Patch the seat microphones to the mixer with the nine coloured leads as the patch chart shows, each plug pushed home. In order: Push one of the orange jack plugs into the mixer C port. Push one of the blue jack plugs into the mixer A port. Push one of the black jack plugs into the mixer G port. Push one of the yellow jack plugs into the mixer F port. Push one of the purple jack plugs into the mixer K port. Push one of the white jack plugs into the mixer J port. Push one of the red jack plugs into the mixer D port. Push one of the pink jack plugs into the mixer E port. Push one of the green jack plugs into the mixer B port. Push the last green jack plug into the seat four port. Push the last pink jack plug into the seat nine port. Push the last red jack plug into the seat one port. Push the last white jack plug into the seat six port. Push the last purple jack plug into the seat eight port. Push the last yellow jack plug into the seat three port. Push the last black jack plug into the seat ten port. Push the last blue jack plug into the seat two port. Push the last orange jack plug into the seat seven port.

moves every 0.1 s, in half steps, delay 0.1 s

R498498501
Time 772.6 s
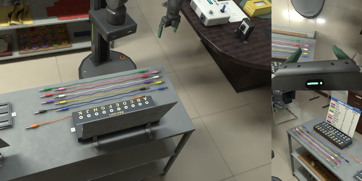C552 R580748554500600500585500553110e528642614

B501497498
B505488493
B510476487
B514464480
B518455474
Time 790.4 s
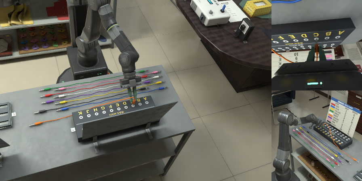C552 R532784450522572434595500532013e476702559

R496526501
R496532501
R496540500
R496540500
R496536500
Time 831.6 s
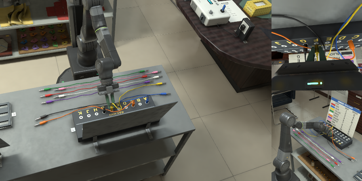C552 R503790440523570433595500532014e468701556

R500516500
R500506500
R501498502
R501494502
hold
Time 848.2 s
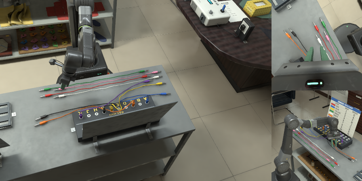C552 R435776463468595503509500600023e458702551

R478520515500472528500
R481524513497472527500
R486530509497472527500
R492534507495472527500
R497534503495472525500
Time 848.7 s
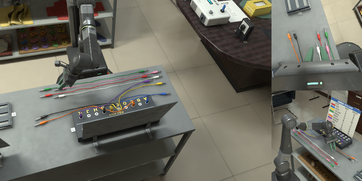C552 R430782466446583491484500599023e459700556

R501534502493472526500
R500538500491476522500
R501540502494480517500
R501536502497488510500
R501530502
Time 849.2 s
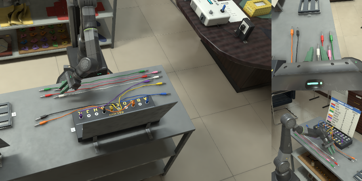C552 R430793466434570474462500593023e461700557

hold
R498504501
hold
hold
R498514505500508500500
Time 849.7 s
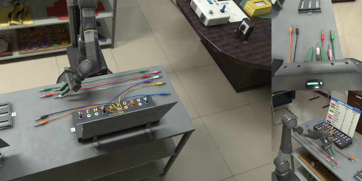C552 R430796466434570473462500592023e461701555

R496530508500512500500
R497534503500510500500
R499530503
R501522502
R501516502
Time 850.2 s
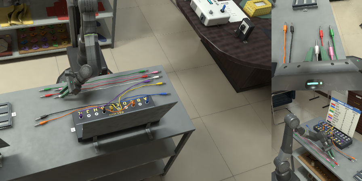C552 R429803467432570477468500595023e462703549

hold
hold
R500500500500500500477
hold
hold
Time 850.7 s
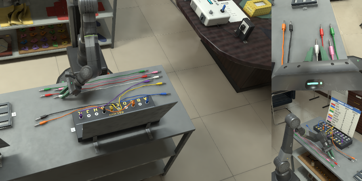C552 R429804467432570478468499595023e463703548

hold
hold
hold
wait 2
R503480503
R504464505499500498500
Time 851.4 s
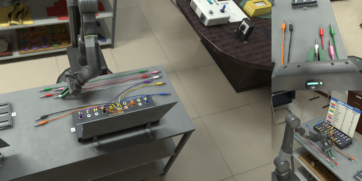C552 R429804467432570478468499595014e463703547

R505460507502510489500
R505466507506522481500
R505470507506526476500
R507472508505526475500
R509470507505526473500
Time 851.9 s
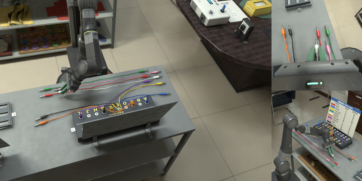C552 R431795468441580489482500598014e461702552

R510470505503526473500
R512472504501528474500
R516474503501528474500
R519476499498526473500
R522478496497526474500
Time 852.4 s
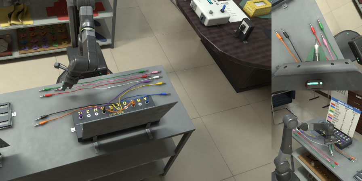C552 R434788469461592503508500600014e459701553

R524478495497526474500
R528482494495526474500
R529484491492526473500
R531486491492528473500
R530486489491528476500
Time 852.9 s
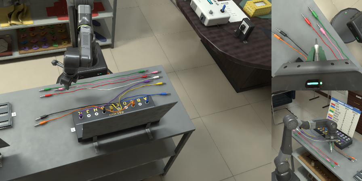C552 R441783467486599504532500595014e457701553

R532488488489526476500
R534490487488526474500
R533492486487526475500
R532492484485526478500
R534490483483526478500
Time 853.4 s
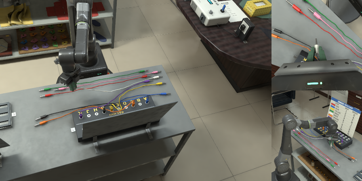C552 R450781463509599494554500584014e456701555

R534490481483526478500
R531492480483526478500
R530496478482526479500
R532494477480526482500
R531494476479526482500
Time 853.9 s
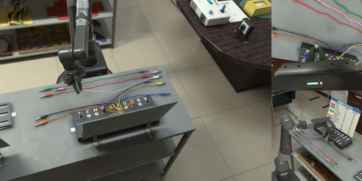C552 R459779457524594475573500568014e456699560

R528496472477526483500
R526498471477526485500
R523498470477528485500
R520500467476526488500
R519502465476526488500
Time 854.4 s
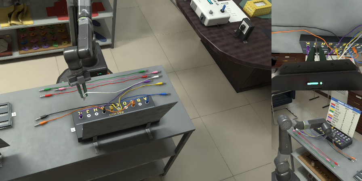C552 R466779448527582450588500547014e456698565

R517506460477524489500
R516508456480520492500
R517508449488512496500
R521510447
R517510453
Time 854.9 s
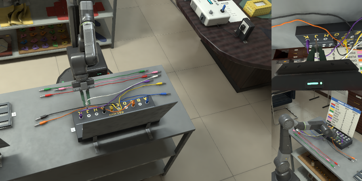C552 R471781436522571434595500532014e458699561

R512506468
R505502485
R501500497
hold
hold
